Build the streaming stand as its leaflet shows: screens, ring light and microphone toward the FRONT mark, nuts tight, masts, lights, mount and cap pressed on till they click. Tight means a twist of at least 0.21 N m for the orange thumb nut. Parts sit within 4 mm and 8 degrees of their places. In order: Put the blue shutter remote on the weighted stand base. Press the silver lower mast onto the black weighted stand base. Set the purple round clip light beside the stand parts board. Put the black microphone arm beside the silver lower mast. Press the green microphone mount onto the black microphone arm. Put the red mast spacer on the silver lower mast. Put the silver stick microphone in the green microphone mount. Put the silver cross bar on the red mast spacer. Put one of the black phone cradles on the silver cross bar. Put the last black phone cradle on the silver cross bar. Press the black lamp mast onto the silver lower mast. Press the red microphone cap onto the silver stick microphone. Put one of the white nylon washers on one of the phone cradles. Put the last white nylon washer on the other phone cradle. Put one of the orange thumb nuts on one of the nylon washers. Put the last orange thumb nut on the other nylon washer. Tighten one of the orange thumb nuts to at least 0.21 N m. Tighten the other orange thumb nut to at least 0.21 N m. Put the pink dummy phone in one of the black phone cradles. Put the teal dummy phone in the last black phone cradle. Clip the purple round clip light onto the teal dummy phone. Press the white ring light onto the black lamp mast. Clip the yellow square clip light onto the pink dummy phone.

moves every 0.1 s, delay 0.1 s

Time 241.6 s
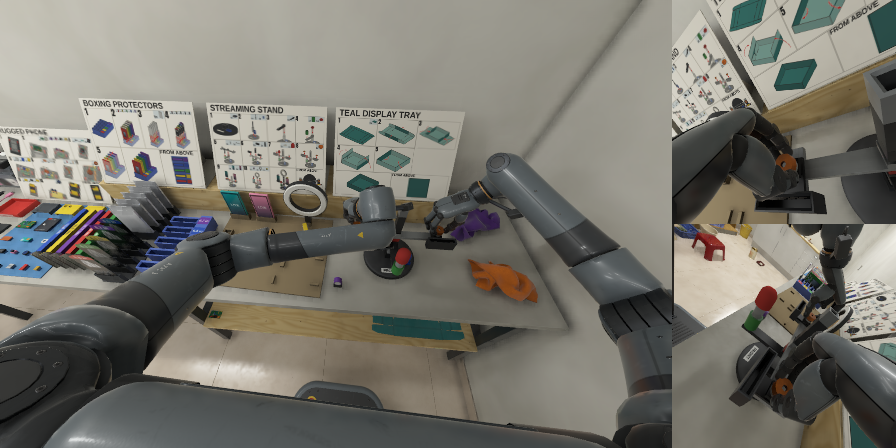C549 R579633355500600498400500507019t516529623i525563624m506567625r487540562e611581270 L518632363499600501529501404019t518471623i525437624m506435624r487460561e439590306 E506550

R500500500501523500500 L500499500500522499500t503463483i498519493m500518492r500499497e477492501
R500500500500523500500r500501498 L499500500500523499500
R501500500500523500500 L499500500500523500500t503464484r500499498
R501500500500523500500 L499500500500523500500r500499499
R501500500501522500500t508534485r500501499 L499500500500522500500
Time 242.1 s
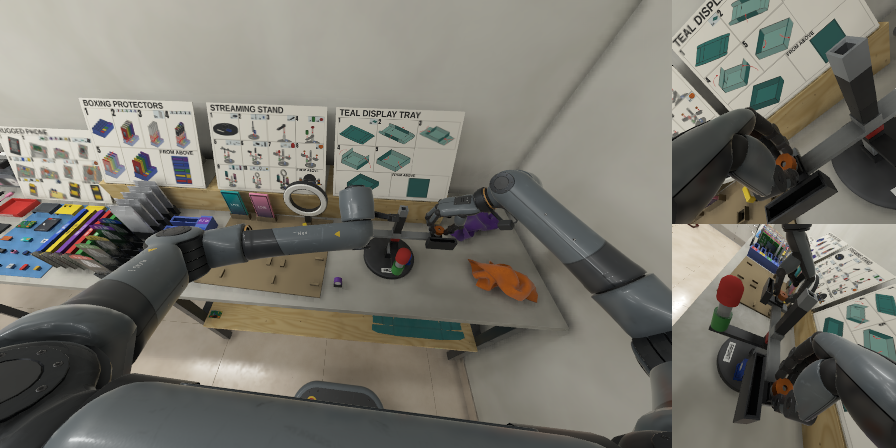C549 R579633355500600498412501548019t514530623i525563624m506567625r487541558e616582259 L518631363499600501487501401018t518471623i525436625m506435624r487459558e428587306 E506550

R501500501501517500500e506497488 L499500500500516500500
R501500501500511500500 L499500500500510500500r500499499
R501500501500508500500 L500500500499508500500
R502500500500508500500t510534485r500501499 L500499501499508500500
R502500500500508499500 L500499501500508500500
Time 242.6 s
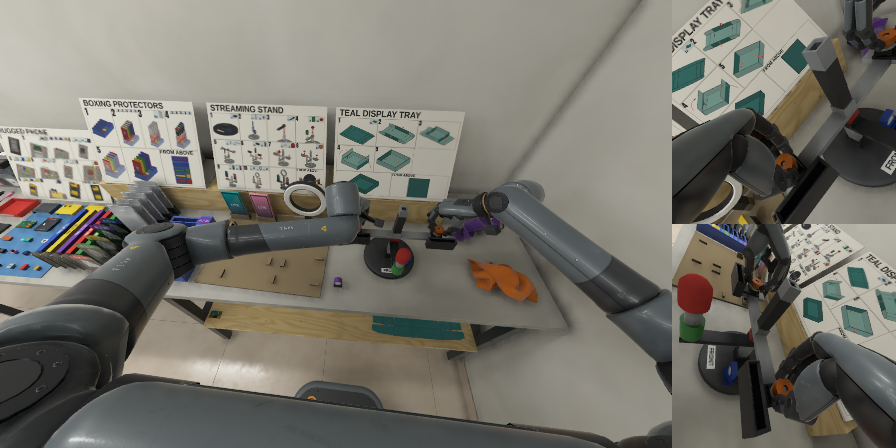C549 R578633355499600499429500570019t513530623i525563624m506567625r487542557e618582254 L518632363499600501460501408018t519470623i525436625m506435624r486457556e423584306 E506550

R502500501500508499500 L500500500500508500500
R501500501500509500500 L500500499500508499500e494493501
R502500501500509500500 L500500500500508499500
R502500501500508499500 L500500500500508500500
R500500500500499500500t511534484 L500500500500499500500
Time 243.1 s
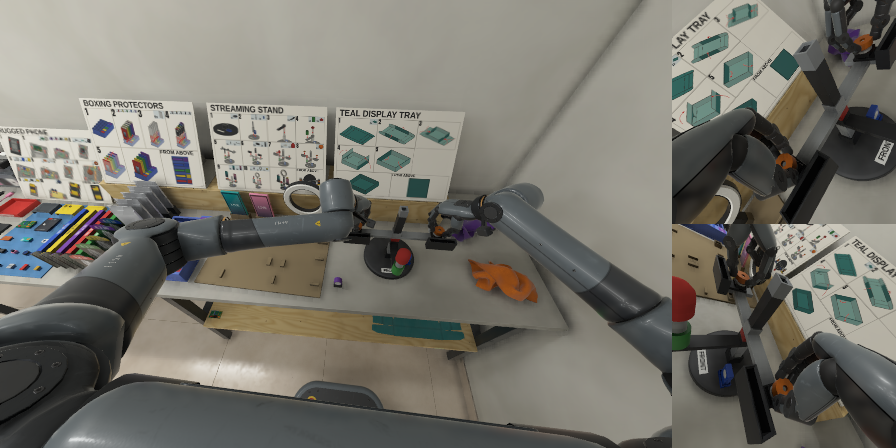C549 R578633355499600499440501580019t514529623i525563624m506567625r486543556e619582251 L518632363500600501447501415018t519470623i525436625m506435624r486457556e420581307 E506550

Lt500465484
hold
hold
hold
L500500499500509500500
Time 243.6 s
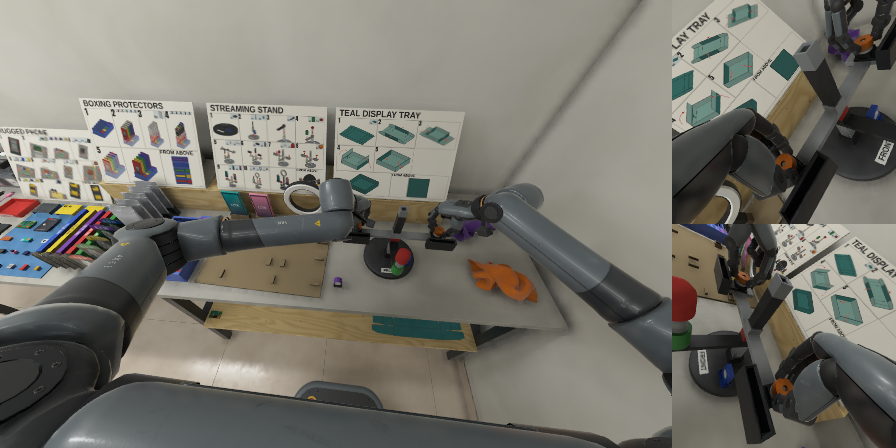C549 R578633354499600499439500579019t515529623i525563624m506566625r486543556e619582252 L518632363500600501448501415018t518470623i525436625m506435625r486457556e420582307 E506550

L500500499500517500500
L500500499499519500500
L500500500499518500500
L500500500500515500500
L500500500500511500500
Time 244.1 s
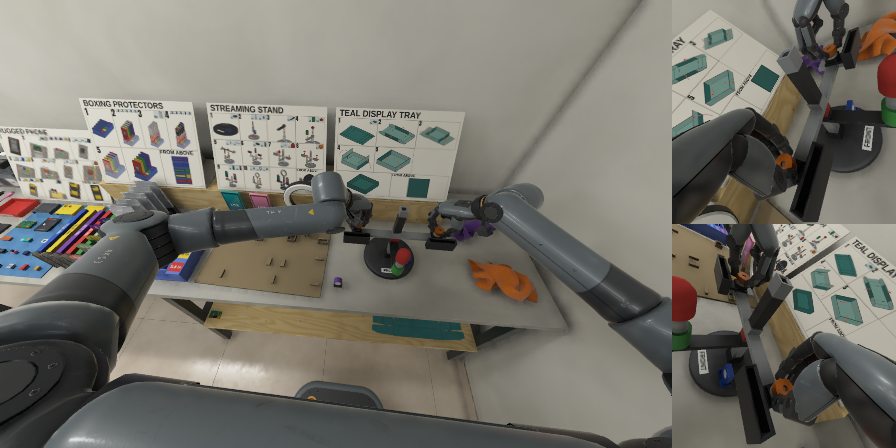C549 R578633354499600499438501579019t515529623i525563624m506566625r486543556e619582252 L518632363499600501426500433018t518470623i525436625m506435624r486457556e418578307 E506550

L500500500500506500500
Rt511535484
hold
hold
Rt505519494i499492497m500490496 L501499499t499481494i499511497m500510497
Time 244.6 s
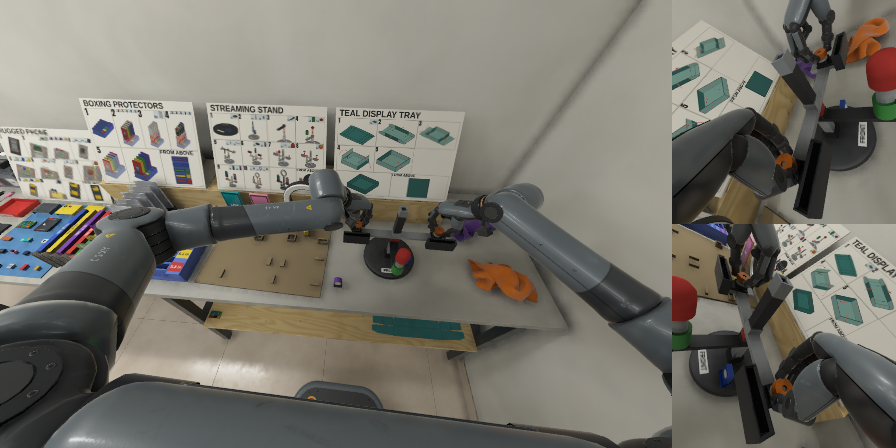C549 R578633354499600499438501579019t517529623i525563624m506566624r486543556e619582252 L518632363499600502422500438018t519470623i525436625m506435624r486457556e417576308 E506550

Rt499500500i500499500m500500501 Lt501500500i500501500m500501500
Rt499499500i500501500m500501500 L500499499t500501500i500499500m500499500
R501499500t500499500i500502500m500502500 L500498499t499501500i500498500m500498500
R501499500t501499499i500502500m500502499 L500498500500501500500t499501500i500498500m500498500
R501498500t501498500i500503500m500502500 L500497501t499502500i500498500m500497500
R500493500t501493500i501508500m500506499r500499504 L500492501t498506499i501494499m500494499r500501504
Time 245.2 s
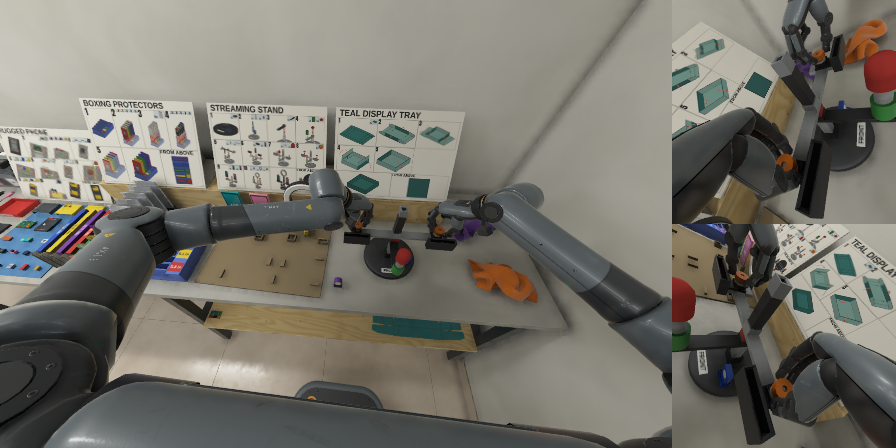C549 R578633355499600499439501579025t515526623i525566624m506569625r486543556e619582252 L518631362499600501421500439024t520473624i525433625m506433625r486457556e417576308 E506550

R500486500t501494501i501509500m500505500r500497506 L499485501t498507499m500495499r500501505
R501478498500501501500t501496500i501506500m500502500r500497507 L495475501499499500500t498504500m500498500r500501505
R504473493501502503500t501499500i500501500r500499505 L487468501499497499500i500499500r500501505e488481501
R515477480503504508500r500500504 L469473502498492498500r500501505
R526485468505507513500r500500503 L451483503497487497500t500499500r500501504
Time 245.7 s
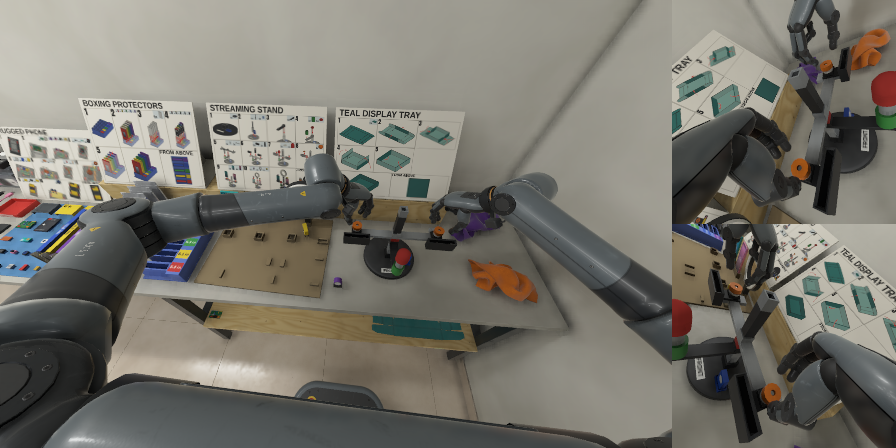C549 R579624353497600499440499580038t517520623i526574624m506574625r487540563e621578249 L515621363500600501422501437035t517480623i526428624m506428625r487459562e414570308 E506550

R532497460507509515500r500500502e512482439 L443493504496485496500
R533508458508509516500 L442501505496484496500r500500501
R533514459508509516500 L441506510496484496500
R533516460508509516500 L440507517496485496500
R530516463508508514500 L441507525497486496500e481487481
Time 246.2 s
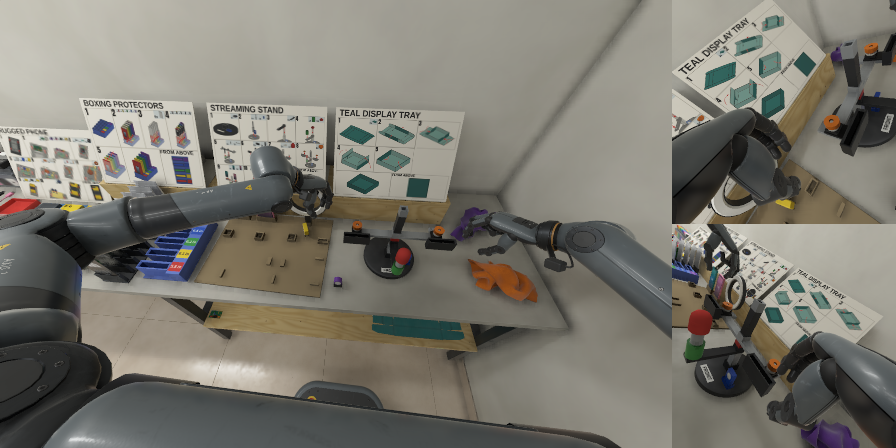C549 R594623334471594515458473586037t517520623i526573624m506573625r487540566e624574219 L485617367509600495443501418034t517479623i526428624m506428625r487460566e394565295 E506550

R527514467507508511500 L444506531498486497500
R522512473506507509500 L447505536498487497500
R516510479505505508500 L450505539498488496500
R512508485503503506500 L451506540499489497500
R508506490502502504500 L453505539499489497500
